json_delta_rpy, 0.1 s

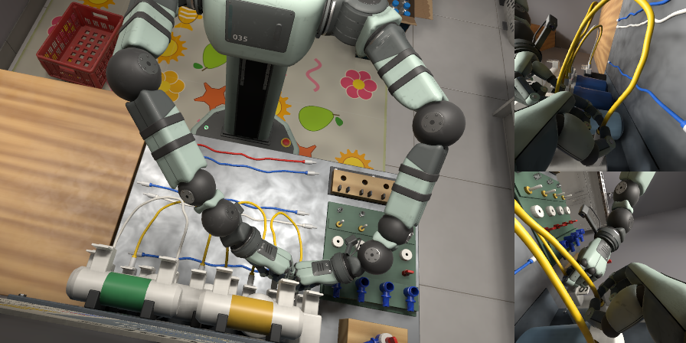R 639 140 163, 47 23 -85, 0 96 27, 0, tips 15 29 90, 16 44 91, 6 38 53, -9 36 47. L 639 192 89, 47 -24 -85, 1 96 -26, 0, tips 15 -30 90, 16 -44 91, 6 -38 53, -8 -36 47. Base. Camera 755 38 956, -41 3 -91, -16 98 10

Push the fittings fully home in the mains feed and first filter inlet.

{"right": {"position": {"x": -4.0, "y": -0.5, "z": 0.6}}, "left": {"position": {"x": -3.8, "y": 0.2, "z": -1.0}, "grip": 0.01}}
